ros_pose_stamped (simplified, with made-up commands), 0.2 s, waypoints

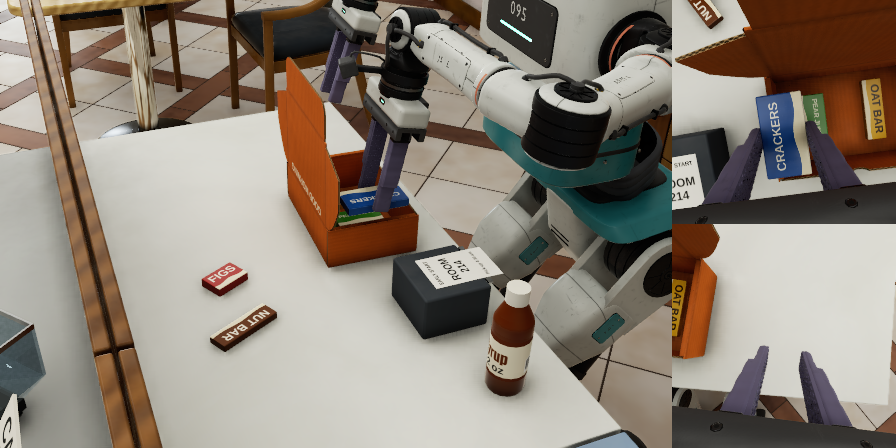R 374 -248 126, 30 0 -95, -1 -100 0, 38. L 428 103 112, 21 0 -98, -1 -100 -1, 53. Base. Camera 849 1114 770, -28 -79 -55, -94 33 0
right_pose: {position: {x: 0.3743, y: -0.2476, z: 0.1257}, orientation: {x: 0.989, y: -0.007, z: 0.151, w: 0.001}}
right_gripper: {position: 0.0379}
left_pose: {position: {x: 0.4277, y: 0.1030, z: 0.1117}, orientation: {x: -0.994, y: 0.005, z: -0.105, w: 0.003}}
left_gripper: {position: 0.0529}
base: {forward: 0.0000, left: 0.0000, turn_left: 0.000}

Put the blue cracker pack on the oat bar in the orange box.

right_pose: {position: {x: 0.3743, y: -0.2474, z: 0.1255}, orientation: {x: 0.988, y: -0.009, z: 0.155, w: 0.002}}
left_pose: {position: {x: 0.4285, y: 0.0486, z: 0.1067}, orientation: {x: -0.995, y: -0.003, z: -0.103, w: 0.002}}
left_gripper: {position: 0.0509}
base: {forward: 0.0000, left: -0.0001, turn_left: 0.000}
